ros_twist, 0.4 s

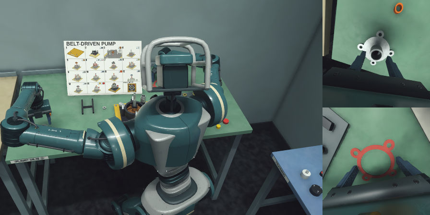R 563 -344 12, 0 0 -100, 85 53 0, 110. L 492 381 83, 1 0 -100, -16 -99 0, 59. Base. Camera -550 465 1082, 59 -44 -68, -54 -84 7

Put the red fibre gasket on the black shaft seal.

right_twist: {linear: {x: 0.001, y: 0.001, z: -0.002}, angular: {x: 0.00, y: 0.00, z: 0.00}}
right_gripper: {position: 0.099}
left_twist: {linear: {x: 0.000, y: 0.000, z: 0.000}, angular: {x: 0.00, y: 0.00, z: 0.00}}
left_gripper: {position: 0.059}
cmd_vel: {linear: {x: 0.000, y: 0.000}, angular: {z: 0.000}}
